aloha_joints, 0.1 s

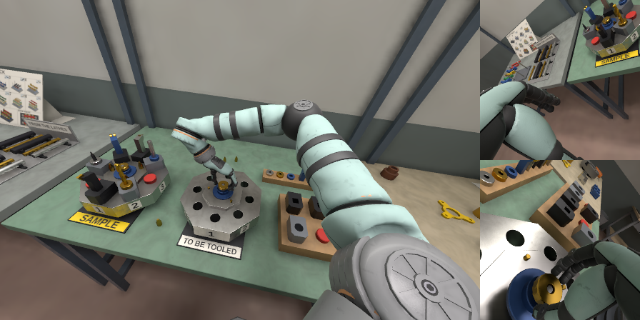R joints 102 57 -95 91 -122 141 -40, 458 -246 974, 0 1 -100, -79 -62 0, 38, tips 15 14 105, 21 65 105, 6 65 105. L joints 141 127 -77 141 153 -118 86, 270 331 1201, 0 0 -100, -100 0 0, 81, tips 13 10 103, 18 -89 104, 3 -90 105. Torso joints 230. Base. Head -36 31. Camera 141 -50 1368, 61 -50 -61, -58 -81 8
[2.469, 2.218, -1.348, 2.453, 2.667, -2.064, 1.496, 1.00, 0.013, 0.010, 0.103, 0.018, -0.089, 0.104, 0.003, -0.090, 0.105, 1.779, 0.988, -1.664, 1.591, -2.126, 2.454, -0.702, 0.47, 0.015, 0.014, 0.105, 0.021, 0.065, 0.105, 0.006, 0.065, 0.105, 0.230, 0.000, 0.000, 0.000, -0.623, 0.543]

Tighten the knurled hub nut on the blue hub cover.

[2.472, 2.214, -1.336, 2.445, 2.682, -2.077, 1.504, 1.00, 0.013, 0.010, 0.103, 0.018, -0.089, 0.104, 0.003, -0.090, 0.105, 1.877, 1.001, -1.754, 1.767, -2.244, 2.363, -0.962, 0.50, 0.013, 0.012, 0.105, 0.021, 0.065, 0.105, 0.006, 0.066, 0.105, 0.227, 0.000, 0.000, 0.000, -0.623, 0.543]
